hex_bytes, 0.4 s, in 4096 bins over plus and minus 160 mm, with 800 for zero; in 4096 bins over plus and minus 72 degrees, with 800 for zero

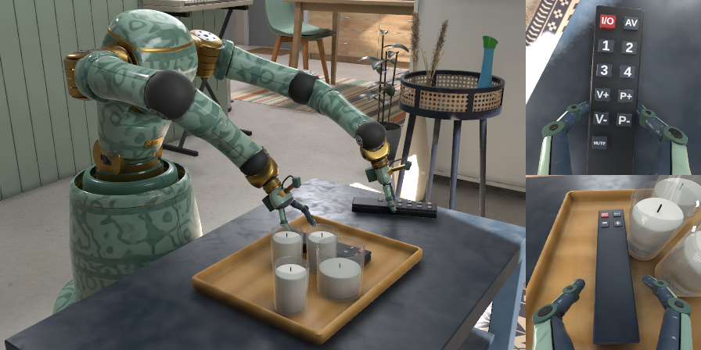R 77 511 1074, 58 71 -40, -57 0 -82, 58, tips 0 -34 96, 0 34 97. L 295 539 1260, 34 94 -8, -22 0 -97, 39, tips 0 25 96, 0 -25 96. Camera 1012, 0 35 94, 100 1 0

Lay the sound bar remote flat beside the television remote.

74F7FF8C48008008004E8800800800800800800800800800800800800B49800800800800800800
